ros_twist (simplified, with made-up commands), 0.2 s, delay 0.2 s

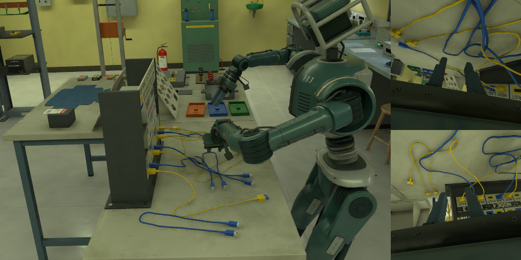R 419 -370 1057, 56 14 -82, -25 97 -1, 35. L 435 -94 948, 15 -70 -70, 98 19 1, 35. Base. Camera 481 1387 1615, 2 -93 -37, -100 0 -3

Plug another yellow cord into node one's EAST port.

right_twist: {linear: {x: 0.000, y: 0.000, z: 0.000}, angular: {x: 0.00, y: 0.00, z: 0.00}}
right_gripper: {position: 0.035}
left_twist: {linear: {x: -0.140, y: -0.179, z: -0.052}, angular: {x: 0.00, y: 0.00, z: -1.35}}
left_gripper: {position: 0.035}
cmd_vel: {linear: {x: 0.000, y: 0.000}, angular: {z: 0.00}}
